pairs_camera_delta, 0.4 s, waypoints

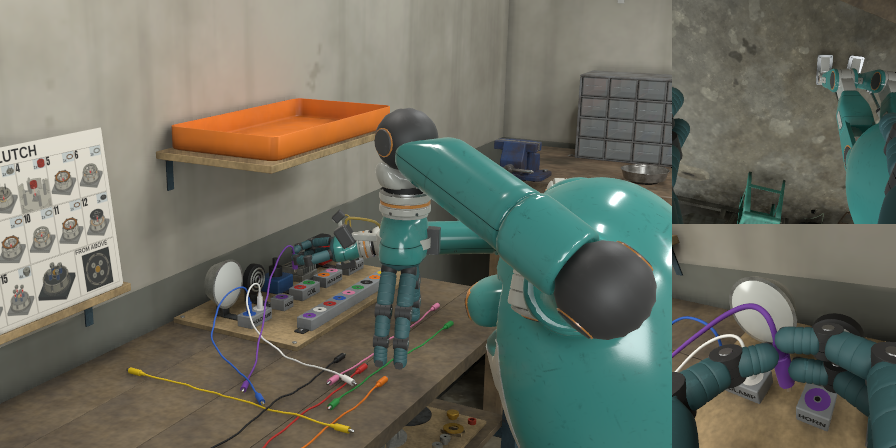R -94 71 2056, -98 17 14, 9 -27 96, 2, tips 0 -12 131, 12 3 131, -12 10 132. L 80 130 1146, 0 96 26, 25 -26 93, 126, tips 0 75 145, 12 -74 147, -12 -74 147. Base. Camera 752, 0 -96 -26

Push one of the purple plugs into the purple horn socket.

R: position x=-29 y=+31 z=+46 rotation rx=+0.0 ry=-0.3 rz=+0.3 grip=-2 thumb thumb_x=+0 thumb_y=+18 thumb_z=-13 index index_x=+0 index_y=-13 index_z=-9 middle middle_x=+0 middle_y=-17 middle_z=-11 | L: position x=+0 y=+0 z=+1 rotation rx=+0.0 ry=+0.0 rz=-0.2 | base forward=+0 left=+0 turn_left=+0.0
